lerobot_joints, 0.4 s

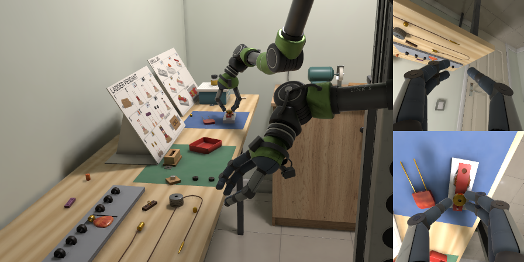R joints 59 22 68 39 -82 99, 415 -644 59, 0 0 -100, -95 -32 0, 23, tips 0 -20 146, 12 19 147, -12 19 147. L joints -11 -54 135 -54 -76 -28, 260 317 143, 68 18 -71, -35 93 -10, 32, tips 0 25 145, 12 -24 147, -12 -24 146. Torso joints 769. Base. Camera 126 1087 542, 23 -92 -32, -97 -23 -5
{"right_j1.pos": 59.0, "right_j2.pos": 22.1, "right_j3.pos": 68.3, "right_j4.pos": 39.5, "right_j5.pos": -82.5, "right_j6.pos": 99.5, "right_grip.pos": 18, "right_thumb_x.pos": 0.0, "right_thumb_y.pos": -20.4, "right_thumb_z.pos": 145.7, "right_index_x.pos": 11.5, "right_index_y.pos": 19.4, "right_index_z.pos": 146.9, "right_middle_x.pos": -11.5, "right_middle_y.pos": 19.1, "right_middle_z.pos": 146.6, "left_j1.pos": -11.1, "left_j2.pos": -53.6, "left_j3.pos": 134.6, "left_j4.pos": -53.8, "left_j5.pos": -75.9, "left_j6.pos": -27.5, "left_grip.pos": 25, "left_thumb_x.pos": 0.0, "left_thumb_y.pos": 25.3, "left_thumb_z.pos": 145.4, "left_index_x.pos": 11.5, "left_index_y.pos": -23.6, "left_index_z.pos": 146.6, "left_middle_x.pos": -11.5, "left_middle_y.pos": -23.8, "left_middle_z.pos": 146.4, "t1.pos": 769.3, "forward.pos": 0.0, "left.pos": 0.0, "turn_left.pos": 0.0}

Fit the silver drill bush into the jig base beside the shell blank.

{"right_j1.pos": 59.0, "right_j2.pos": 21.8, "right_j3.pos": 74.1, "right_j4.pos": 39.1, "right_j5.pos": -86.7, "right_j6.pos": 102.9, "right_grip.pos": 18, "right_thumb_x.pos": 0.0, "right_thumb_y.pos": -20.3, "right_thumb_z.pos": 145.4, "right_index_x.pos": 11.5, "right_index_y.pos": 20.1, "right_index_z.pos": 146.4, "right_middle_x.pos": -11.5, "right_middle_y.pos": 19.6, "right_middle_z.pos": 146.7, "left_j1.pos": -11.0, "left_j2.pos": -53.6, "left_j3.pos": 134.6, "left_j4.pos": -53.8, "left_j5.pos": -75.9, "left_j6.pos": -27.6, "left_grip.pos": 26, "left_thumb_x.pos": 0.0, "left_thumb_y.pos": 25.2, "left_thumb_z.pos": 145.4, "left_index_x.pos": 11.5, "left_index_y.pos": -23.9, "left_index_z.pos": 146.7, "left_middle_x.pos": -11.5, "left_middle_y.pos": -24.2, "left_middle_z.pos": 146.3, "t1.pos": 769.3, "forward.pos": 0.0, "left.pos": 0.1, "turn_left.pos": 0.0}
